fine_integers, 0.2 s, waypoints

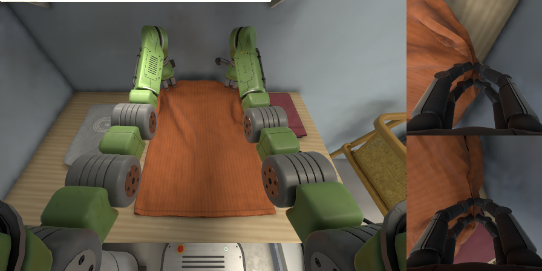R 772 -135 102, 30 -1 -95, 89 -36 28, 0, tips 18 -7 147, 18 7 148, -18 8 149, -18 -8 148. L 777 162 102, 30 0 -95, 87 42 27, 0, tips 18 5 147, 18 -10 148, -18 -8 148, -18 6 146. Base. Head 0 54. Camera 109 0 624, 58 0 -82, 0 -100 0
77177,-13519,10187,24268,16635,3655,0,1832,-714,14725,1842,701,14834,-1842,830,14858,-1842,-805,14804,77710,16250,10164,15467,24257,2314,0,1846,501,14727,1842,-988,14793,-1842,-804,14816,-1842,593,14610,0,0,0,-9,9498

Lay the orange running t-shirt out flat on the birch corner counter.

77577,-13319,9387,23939,16716,4067,0,1837,2886,12091,1842,-4292,10444,-1842,-4369,10367,-1842,4240,10449,78110,16449,9164,15440,23948,2643,0,1843,-3165,12004,1842,4108,10532,-1842,4117,10556,-1842,-4068,10560,58,34,4,-9,9493
